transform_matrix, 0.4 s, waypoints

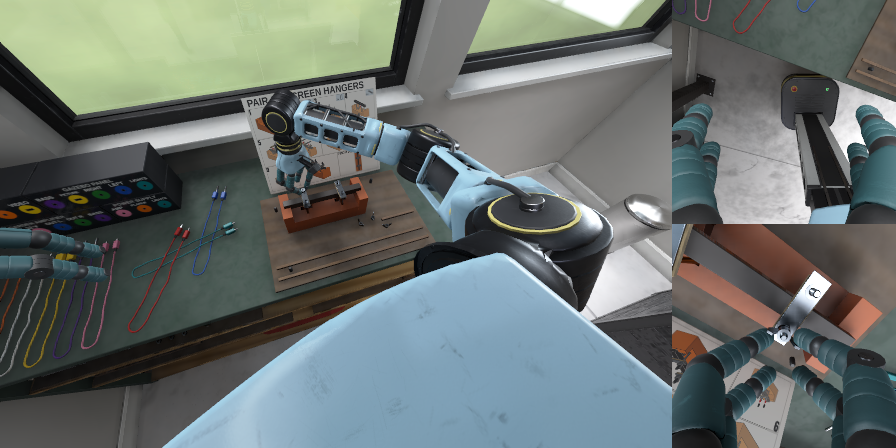R 527 -211 133, 0 0 -100, -26 96 0, 15, tips 19 -16 131, 19 16 131, -19 15 131, -19 -15 131. L 361 199 379, 0 0 -100, 0 -100 0, 112, tips 19 66 131, 19 -66 131, -19 -66 131, -19 66 131. Base. Head -36 58. Camera 109 -40 629, 42 -31 -85, -59 -81 0
right matrix: -0.965 -0.264 -0.001 0.527 -0.264 0.965 -0.003 -0.211 0.002 -0.003 -1.000 0.133; gripper: 0.015; thumb: 0.019 -0.016 0.131; index: 0.019 0.016 0.131; middle: -0.019 0.015 0.131; ring: -0.019 -0.015 0.131
left matrix: 1.000 0.001 -0.002 0.361 0.001 -1.000 -0.001 0.199 -0.002 0.001 -1.000 0.379; gripper: 0.112; thumb: 0.019 0.066 0.131; index: 0.019 -0.066 0.131; middle: -0.019 -0.066 0.131; ring: -0.019 0.066 0.131
base: 0.000 0.000 0.000
head: -0.632 1.019

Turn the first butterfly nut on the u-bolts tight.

right matrix: -0.616 0.788 -0.001 0.520 0.788 0.616 -0.002 -0.230 -0.001 -0.002 -1.000 0.133; gripper: 0.013; thumb: 0.019 -0.015 0.130; index: 0.019 0.015 0.131
left matrix: 1.000 0.001 -0.002 0.361 0.001 -1.000 0.000 0.199 -0.002 0.000 -1.000 0.379
